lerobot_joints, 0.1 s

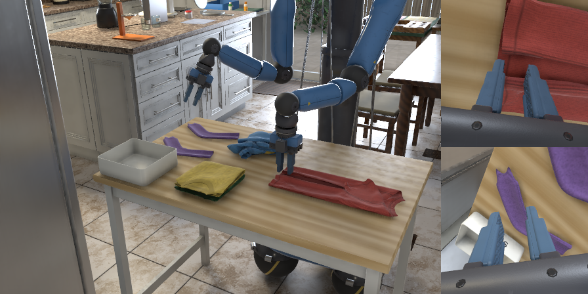R joints 46 -9 129 5 -93 -84, 356 -473 932, 38 -27 -88, -55 70 -45, 29. L joints -25 26 68 0 -94 22, 543 -2 816, 0 1 -100, 6 100 1, 26. Torso joints 701. Base. Camera 1814 457 1505, -80 -44 -41, -47 88 -3
{"right_j1.pos": 46.0, "right_j2.pos": -8.7, "right_j3.pos": 129.1, "right_j4.pos": 5.2, "right_j5.pos": -93.0, "right_j6.pos": -84.4, "right_grip.pos": 31, "left_j1.pos": -25.3, "left_j2.pos": 26.1, "left_j3.pos": 67.7, "left_j4.pos": -0.3, "left_j5.pos": -93.9, "left_j6.pos": 21.8, "left_grip.pos": 28, "t1.pos": 701.1, "forward.pos": 0.0, "left.pos": 0.0, "turn_left.pos": 0.0}

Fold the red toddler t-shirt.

{"right_j1.pos": 46.0, "right_j2.pos": -8.7, "right_j3.pos": 129.1, "right_j4.pos": 5.2, "right_j5.pos": -93.0, "right_j6.pos": -84.4, "right_grip.pos": 31, "left_j1.pos": -25.2, "left_j2.pos": 26.3, "left_j3.pos": 67.3, "left_j4.pos": 0.2, "left_j5.pos": -93.7, "left_j6.pos": 21.8, "left_grip.pos": 31, "t1.pos": 701.1, "forward.pos": 0.0, "left.pos": 0.0, "turn_left.pos": 0.0}
